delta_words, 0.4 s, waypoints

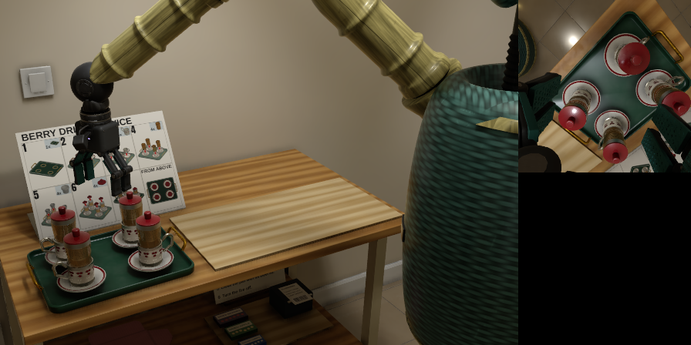R -347 553 1223, -1 100 0, -85 -1 53, 100. Base. Camera 809, 0 39 92, 100 0 0

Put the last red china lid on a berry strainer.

done
